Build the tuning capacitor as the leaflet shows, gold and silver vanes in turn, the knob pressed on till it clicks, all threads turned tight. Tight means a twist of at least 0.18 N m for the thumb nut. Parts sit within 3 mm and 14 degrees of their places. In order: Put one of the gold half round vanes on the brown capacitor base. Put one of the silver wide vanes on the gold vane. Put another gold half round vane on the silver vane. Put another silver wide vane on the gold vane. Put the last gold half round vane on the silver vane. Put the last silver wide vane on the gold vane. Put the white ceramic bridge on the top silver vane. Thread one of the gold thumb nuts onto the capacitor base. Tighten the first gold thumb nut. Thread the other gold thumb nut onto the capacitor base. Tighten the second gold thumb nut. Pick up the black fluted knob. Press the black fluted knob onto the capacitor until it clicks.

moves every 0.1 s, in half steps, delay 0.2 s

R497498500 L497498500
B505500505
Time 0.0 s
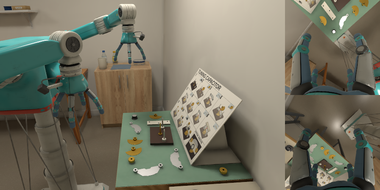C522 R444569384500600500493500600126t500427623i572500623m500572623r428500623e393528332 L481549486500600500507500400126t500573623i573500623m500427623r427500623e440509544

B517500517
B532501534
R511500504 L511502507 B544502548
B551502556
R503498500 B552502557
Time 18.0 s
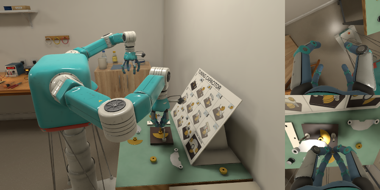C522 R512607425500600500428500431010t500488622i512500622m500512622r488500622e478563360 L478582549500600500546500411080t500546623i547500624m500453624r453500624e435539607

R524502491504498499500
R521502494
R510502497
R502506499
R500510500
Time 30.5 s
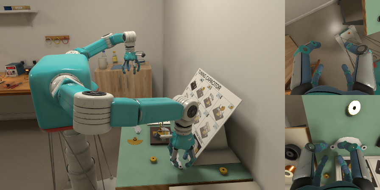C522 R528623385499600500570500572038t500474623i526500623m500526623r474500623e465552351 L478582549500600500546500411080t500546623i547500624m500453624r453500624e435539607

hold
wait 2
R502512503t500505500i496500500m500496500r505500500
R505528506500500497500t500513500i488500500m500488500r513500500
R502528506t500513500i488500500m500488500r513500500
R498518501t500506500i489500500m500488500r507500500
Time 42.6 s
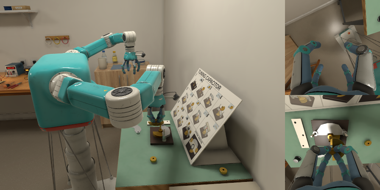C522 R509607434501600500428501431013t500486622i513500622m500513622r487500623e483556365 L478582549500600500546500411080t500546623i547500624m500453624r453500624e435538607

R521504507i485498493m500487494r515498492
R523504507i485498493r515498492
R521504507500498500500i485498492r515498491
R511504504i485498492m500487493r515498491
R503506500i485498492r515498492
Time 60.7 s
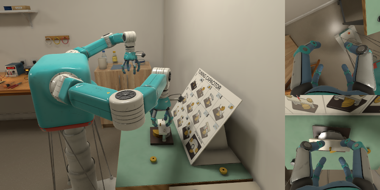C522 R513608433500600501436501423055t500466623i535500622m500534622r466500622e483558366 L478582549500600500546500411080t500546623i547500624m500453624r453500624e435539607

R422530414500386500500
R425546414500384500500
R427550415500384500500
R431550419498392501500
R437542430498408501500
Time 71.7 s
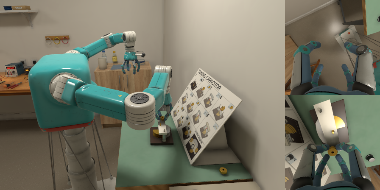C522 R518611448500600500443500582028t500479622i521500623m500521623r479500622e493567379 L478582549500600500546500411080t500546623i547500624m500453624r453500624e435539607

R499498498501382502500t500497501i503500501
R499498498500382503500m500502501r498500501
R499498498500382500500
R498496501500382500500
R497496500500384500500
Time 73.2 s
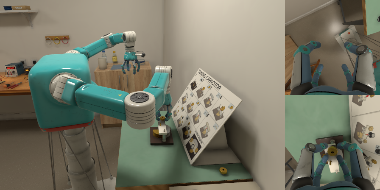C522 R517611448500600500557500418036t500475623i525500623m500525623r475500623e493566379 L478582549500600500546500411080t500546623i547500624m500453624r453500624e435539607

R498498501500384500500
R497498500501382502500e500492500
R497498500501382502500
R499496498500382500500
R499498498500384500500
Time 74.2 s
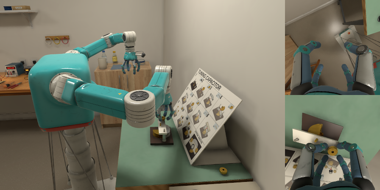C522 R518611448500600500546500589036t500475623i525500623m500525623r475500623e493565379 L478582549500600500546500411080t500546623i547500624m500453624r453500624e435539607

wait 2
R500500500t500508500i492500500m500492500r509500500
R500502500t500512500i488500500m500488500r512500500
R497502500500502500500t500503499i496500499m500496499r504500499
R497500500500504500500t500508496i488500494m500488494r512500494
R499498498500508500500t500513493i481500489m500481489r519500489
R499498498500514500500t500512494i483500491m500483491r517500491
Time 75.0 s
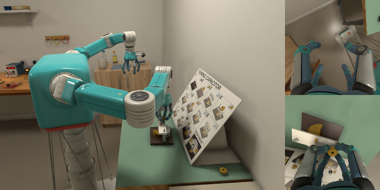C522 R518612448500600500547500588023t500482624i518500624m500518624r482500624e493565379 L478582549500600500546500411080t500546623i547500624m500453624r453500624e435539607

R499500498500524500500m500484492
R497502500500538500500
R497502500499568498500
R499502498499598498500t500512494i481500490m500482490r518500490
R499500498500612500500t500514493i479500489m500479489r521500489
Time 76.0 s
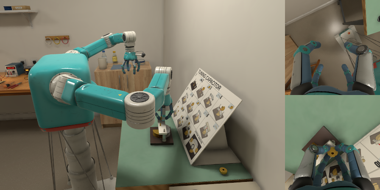C522 R518612448500600500599500490019t500483622i517500622m500516622r484500622e493566379 L477582549500600500546500411080t500546623i547500624m500453624r453500624e435539607

R500500500502616499500
R500500500499616498500
R499500498499616498500
R500500500499616498500
R499500498499618498500
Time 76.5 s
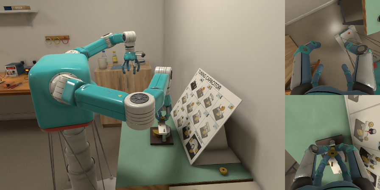C522 R517612448500600500548500412019t500484622i516500622m500516622r484500622e493567379 L477582549500600500546500411080t500546623i547500624m500453624r453500624e435539607

R499500498500618500500
R499500498500616500500
R499500498499616498500
R499500498499616498500
R499500498499616498500
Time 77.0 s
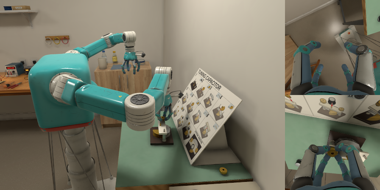C522 R517612448500600500437500422019t500484622i517500622m500516622r484500622e493568379 L477582549500600500546500411080t500546623i547500624m500453624r453500624e435539607

R499500498499616498500
R499500498499616498500
R499500498500616500500
R499500498500616500500
R499500498500616500500
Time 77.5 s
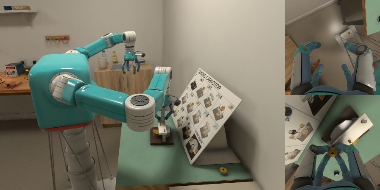C522 R517612448500600500402500519019t500484622i517500622m500516622r484500622e493569380 L477582549500600500546500411080t500546623i547500624m500453624r453500624e435539607

R499500498499616498500
R499500498499616498500
R499500498500608500500
R499500498500568500500
R497500500500526500500
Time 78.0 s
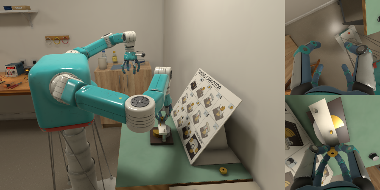C522 R518612448500600500469500595019t500484622i517500622m500516622r484500622e493570380 L477582549500600500546500411080t500546623i547500624m500453624r453500624e435539607

hold
Ri477499487m500478488r523499486
Rt500512494i482499491m500483492r518499491
R499496498t500504498i494500497m500494497r506500497
R497492500500496500500t500499500i501500500m500501500r499500500
R497492500500484500500t500498500i502500500m500502500r498500500
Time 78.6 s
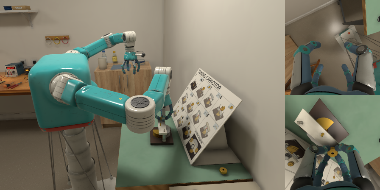C522 R518612448500600500500500600019t500484622i517500622m500516622r484500622e493570380 L478582549500600500546500411080t500546623i547500624m500453624r453500624e435539607

R497492500500464500500t500497500i503500500m500502500r497500500
R499492498500430500500t500496500i504500500m500503500r497500500
R500494500500400500500t500495500i505500500m500505500r494500500
R500498500500386503500
R497498500500382503500m500504500
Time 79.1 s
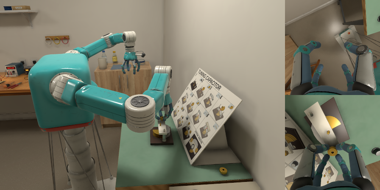C522 R518611448500600500462500593028t500479622i521500622m500520623r480500623e493569380 L478582549500600500546500411080t500546623i547500624m500453624r453500624e435539607

R497496500500382500500t500498501i502500501
R497496500502382499500
R500498500500382500500e499490496
R500498500501382502500
R499496498501384502500
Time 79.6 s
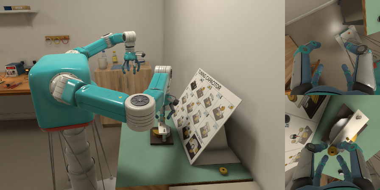C522 R517611448500600500400500510037t500475623i525500623m500525623r475500623e493569380 L478582549500600500546500411080t500546623i547500624m500453624r453500624e435539607

R497496500500382500500
R497498500500382500500
R497498500500382500500
R499498498501382502500
R499498498501382502500
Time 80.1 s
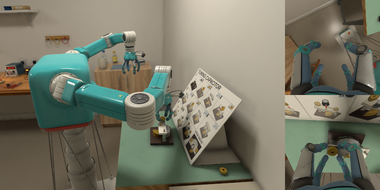C522 R518611448500600500445500417037t500475623i525500623m500525623r475500623e493567379 L478582549500600500546500411080t500546623i547500624m500453624r453500624e435539607

R498496501500382500500
R498496501500382500500
R497498500500382500500
R499498498501382502500
R499498498501384502500
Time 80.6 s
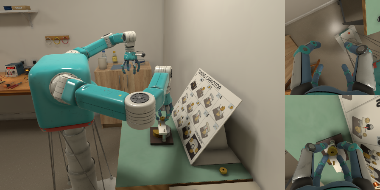C522 R518611448500600500548500413037t500475623i525500623m500525623r475500623e493567379 L478582549500600500546500411080t500546623i547500624m500453624r453500624e435539607

R500496500500382500500
R497496500500382500500
R497496500500382500500
R499498498500382500500
R500498500500382500500
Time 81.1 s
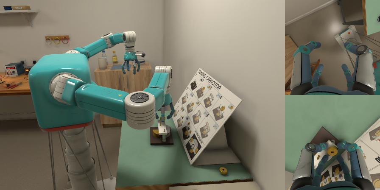C522 R517611448500600500600500502037t500475623i525500623m500525623r475500623e493566379 L478582549500600500546500411080t500546623i547500624m500453624r453500624e435539607

R498498501498382501500
R497496500498390501500
R499496498501430502500
R499498498
R497498500500496500500
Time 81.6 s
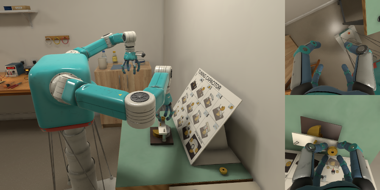C522 R517611448500600500550500587037t500475623i525500623m500525623r475500623e493566379 L478582549500600500546500411080t500546623i547500624m500453624r453500624e435539607

hold
Rt500505500i495500500m500497501r504500501
R500500500t500512500i488500500m500489501r511500501
R500502500t500512500i488500500m500489500r512500500
R499502498500502500500t500504499i494500498m500495498r506500498
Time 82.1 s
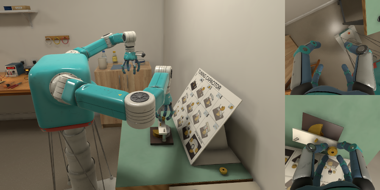C522 R517611448500600500546500589033t500477623i523500623m500524623r477500624e493566379 L478582549500600500546500411080t500546623i547500624m500453624r453500624e435539607

R497500500500506500500t500508495i488500493m500489494r511500493
R499500498500510500500t500515491i479500487m500480488r520500487
R500500500500514500500t500512493i482500490m500483491r517500490
R500500500502524499500t500511494i483500491m500484492r516500492
R499502498500538497500r515500492
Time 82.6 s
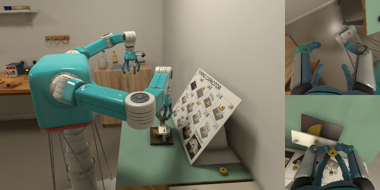C522 R517612448499600500549500587020t500484623i517500623m500517622r484500622e493566379 L478582549500600500546500411080t500546623i547500624m500453624r453500624e435539607

R499502498499568498500t500513493i481500489m500482490r518500490
R500502500500598500500t500515492i478500488m500480489r520500489
R500502500500614500500t500516491i476500486m500478487r522500487
R500502500500616500500
R500502500499618498500
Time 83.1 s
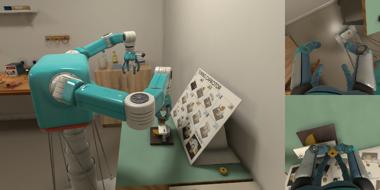C522 R517612448500600500585500552019t500484622i517500622m500517622r484500622e493567379 L477582549500600500546500411080t500546623i547500624m500453624r453500624e435539607

R499502498499618498500
R499502498500618500500
R499502498500618500500
R499502498499618498500
R499502498499618498500
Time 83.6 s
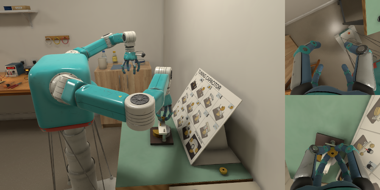C522 R517612448500600500581501441019t500484622i516500622m500517622r484500622e493568379 L477582549500600500546500411080t500546623i547500624m500453624r453500624e435539607

R499502498499616498500
R499502498500616500500
R499502498500618500500
R499502498499618498500e500498500
R499502498499618498500
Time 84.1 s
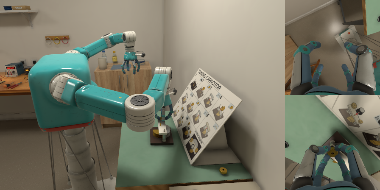C522 R517612448500600500497500400019t500484622i516500622m500517622r484500622e493569379 L477582549500600500546500411080t500546623i547500624m500453624r453500624e435539607

R499502498500616500500
R499502498500618500500
R499500498500618500500
R499500498499618498500
R499502498497616500500
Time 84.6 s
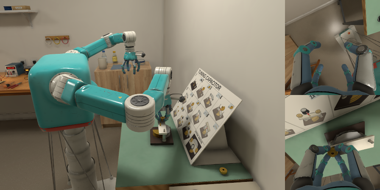C522 R518612448500600501406500465019t500484622i516500622m500517622r484500622e493569379 L477582549500600500546500411080t500546623i547500624m500453624r453500624e435539607

R497502500500618500500
R497500500500618500500
R497500500500616500500
R497502500500616500500
R497500500500618500500
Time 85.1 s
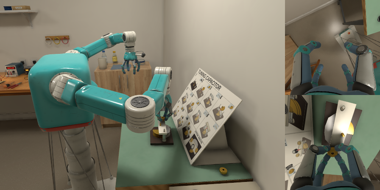C522 R518612448500600500425500566019t500484622i516500622m500517622r484500622e493570380 L478582549500600500546500411080t500546623i547500624m500453624r453500624e435539607

R497500500500610500500
R498500501500570500500
R498500501500526500500
hold
Ri476499485m500479488r522499487
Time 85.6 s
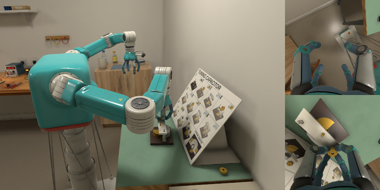C522 R518612448500600500499500600019t500484622i516500622m500517622r484500622e493571380 L477582549500600500546500411080t500546623i547500624m500453624r453500624e435539607

Rt500513494i481499490m500484492r517499492
R497498500t500504498i493500497m500494498r506500498
R498494501500496500500t500499500i501500500m500501500r499500500
R500492500500484500500t500498500i502500500m500502500r498500500
R497492500500466500500t500497500i503500500m500503500r497500500
R497492500500432500500t500497500i503500500m500504500r496500500
R499496498500402500500t500495500i505500500m500505500r495500500
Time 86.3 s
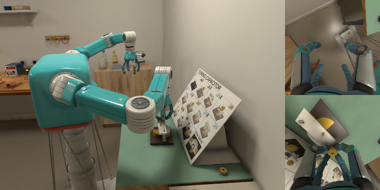C522 R518612448500600500495500600023t500482623i519500623m500519623r482500623e493571380 L478582549500600500546500411080t500546623i547500624m500453624r453500624e435539607

R499498498501388502500i505500500r496500500
R497498500501384502500t500497500r497500500
R498498501500384500500t500498500m500502500r498500500
R500498500500384500500
R499496498500386500500
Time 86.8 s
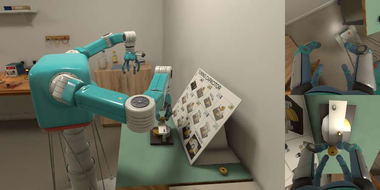C522 R517611448500600500421500562034t500476623i524500623m500524623r476500623e493570380 L478582549500600500546500411080t500546623i547500624m500453624r453500624e435539607

R499496498500386500500
R497496500500384500500
R497498500501384502500
R499498498501384502500
R500498500500384500500
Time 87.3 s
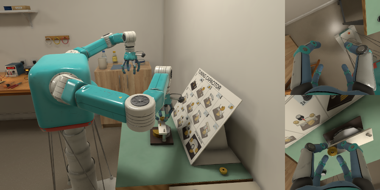C522 R518611448500600500404500471036t500475623i525500623m500525623r475500623e493569380 L478582549500600500546500411080t500546623i547500624m500453624r453500624e435539607

R500496500500386500500
R497496500500386500500
R499498498500384500500
R499498498501384502500
R499496498501384502500
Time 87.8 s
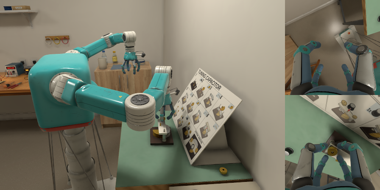C522 R518611448500600500490500400037t500475623i525500623m500525623r475500623e493568380 L478582549500600500546500411080t500546623i547500624m500453624r453500624e435539607

R497496500500386500500
R497498500500384500500
R498498501500384500500
R500498500500384500500
R499498498500384503500
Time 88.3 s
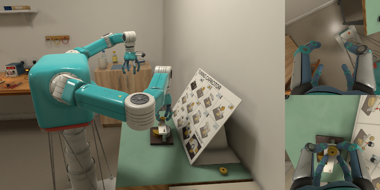C522 R517611448500600500583500444037t500475623i525500623m500525623r475500623e493567379 L478582549500600500546500411080t500546623i547500624m500453624r453500624e435539607

R499496498500384503500
R497496500500392500500
R497498500500432500500
hold
R498498501500496500500
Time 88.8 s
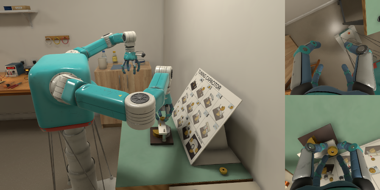C522 R518611448500600500590500544037t500475623i525500623m500525623r475500623e493567379 L478582549500600500546500411080t500546623i547500624m500453624r453500624e435539607

R498496501
Rt500503500i497500500m500497500r504500500
R499500498t500511500i489500500m500489500r511500500
R499502498t500511500i489500500r511500500
R499502498500502500500t500504499i496500499m500496499r504500499
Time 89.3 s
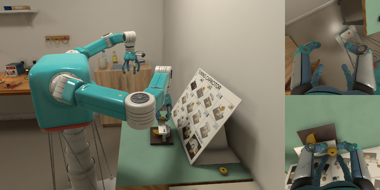C522 R518611448500600500585500553036t500475623i525500623m500525623r476500623e493567380 L478582549500600500546500411080t500546623i547500624m500453624r453500624e435539607

R497500500500504500500t500511493i483500490m500484491r517500490
R500500500500510500500t500521486i469500478m500470479r531500478
R500498500500514500500t500521487
R497500500502524499500t500518489i473500482m500474483r527500482
R497502500502538499500i473500483
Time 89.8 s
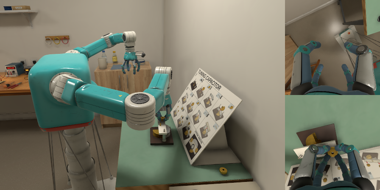C522 R517612448500600500586500552020t500484622i517500622m500517622r484500622e493567379 L478582549500600500546500411080t500546623i547500624m500453624r453500624e435539607

R499504498500568500500t500520488i472500481m500473482r528500481
R500504500500596500500t500522486i468500477m500469478r531500477
R500504500499608498500t500524483i466500473m500467474r534500473
R500506500499612498500t500525482i465500471m500465472r535500471
R500506500500614500500
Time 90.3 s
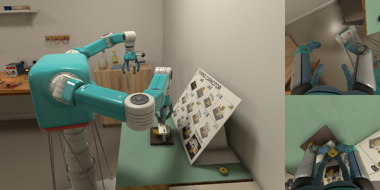C522 R517613448500600500600500502019t500484622i516500622m500516621r484500622e493568379 L477582549500600500546500411080t500546623i547500624m500453624r453500624e435539607

R500506500500614500500i465500472
R499508498500612500500
R499508498500612500500
R499508498499612498500
R499508498499614498500
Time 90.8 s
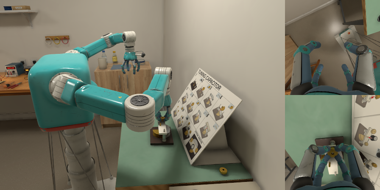C522 R517613448500600500562500421018t500485621i516500621m500516621r484500621e493569379 L477582549500600500546500411080t500546623i547500624m500453624r453500624e435539607

R499508498500614500500
R499508498500614500500
R499508498498614501500
R499508498498614501500
R499508498500612500500
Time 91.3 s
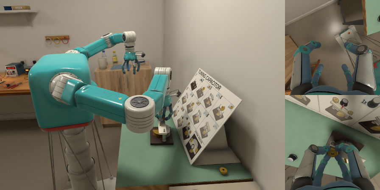C522 R517613448501600501454501411018t500485621i516500621m500516621r485500621e493570379 L477582549500600500546500411080t500546623i547500624m500453624r453500624e435539607

R499508498500608500500
R499508498500588500500
R499508498498568501500
R499508498498556501500
R499508498498552501500
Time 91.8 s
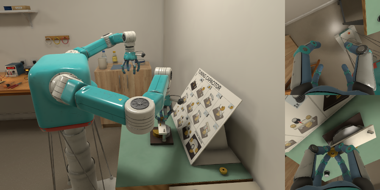C522 R518613448500600501402500480018t500485621i516500621m500516621r485500621e493571380 L477582549500600500546500411080t500546623i547500624m500453624r453500624e435539607

R499508498500540500500
R499508498500526500500
R499508498498520501500
R500498500500500500500
hold
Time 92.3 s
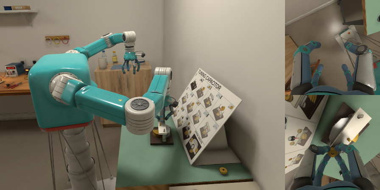C522 R518613448500600501403500525018t500485621i516500621m500516621r485500621e493572380 L477582549500600500546500411080t500546623i547500624m500453624r453500624e435539607

hold
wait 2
Rt500522485i467500475m500467475r532500475
R500498500498500501500t500511494i483500491m500483491r517500491
R500494500t500499500i500500501m500500501r500500501
R500492500t500498500i501500500m500501500r499500500
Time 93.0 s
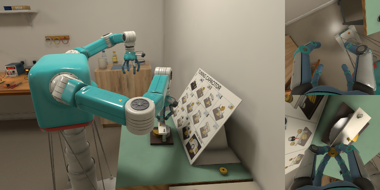C522 R518613448500600501403500525018t500485621i516500621m500516621r485500621e493572380 L477582549500600500546500411080t500546623i547500624m500453624r453500624e435539607

R500484500t500498500i502500500m500502500r498500500
R499476498t500497500i503500499m500503499r497500499e502478499
R498470494t500492501i508500500m500508500r491500500e499466493
R496472482500502500500t500492501m500508501r491500501e492466481
R495482448500510500500t500493501i507500501m500507501r492500501e474478454
